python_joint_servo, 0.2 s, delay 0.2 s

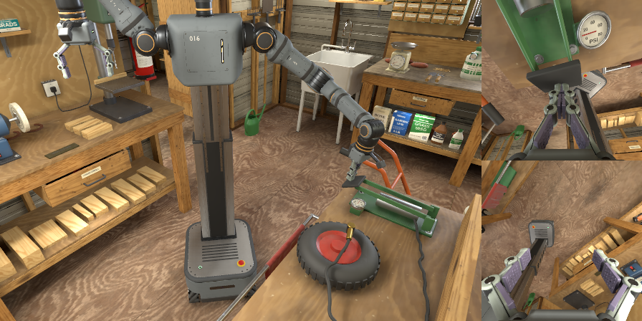R joints 4 146 110 145 -77 12, 401 -339 553, 0 0 -100, 0 -100 0, 106. L joints -3 55 72 60 -86 15, 349 543 98, -15 -9 -98, 50 -87 0, 0. Torso joints 922. Camera 1312 -6 814, -84 9 -53, 11 99 -1
right.servo_j([0.065, 2.540, 1.926, 2.523, -1.343, 0.203])
right.gripper.move(0.106)
left.servo_j([-0.059, 0.958, 1.260, 1.044, -1.508, 0.255])
left.gripper.move(0.000)
torso.move(0.922)

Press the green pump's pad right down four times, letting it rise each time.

right.servo_j([0.052, 2.562, 1.918, 2.543, -1.336, 0.193])
left.servo_j([-0.030, 0.925, 1.217, 1.011, -1.506, 0.226])
